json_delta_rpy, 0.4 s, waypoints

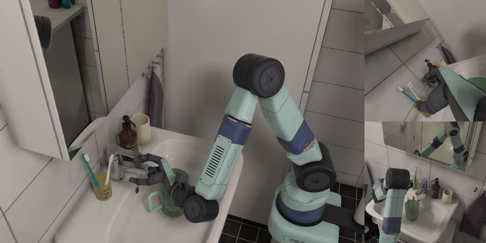R 510 211 160, 97 17 -18, 20 -97 13, 50, tips 15 14 125, 24 79 126, 6 79 126, -10 41 65, -21 39 59. Camera 110 918 1015, 26 -72 -64, -94 -34 0

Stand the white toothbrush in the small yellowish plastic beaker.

{"arm": {"position": {"x": -12.9, "y": -2.8, "z": 5.4}, "rotation": {"roll": 0.0, "pitch": 0.0, "yaw": -0.2}, "grip": 0.53, "thumb": {"thumb_x": 0.1, "thumb_y": -0.3, "thumb_z": 0.0}, "index": {"index_x": 0.0, "index_y": 0.2, "index_z": 0.0}, "middle": {"middle_x": 0.0, "middle_y": -0.1, "middle_z": 0.0}, "ring": {"ring_x": 0.0, "ring_y": -0.5, "ring_z": 0.3}, "little": {"little_x": 0.2, "little_y": 0.0, "little_z": -0.1}}}
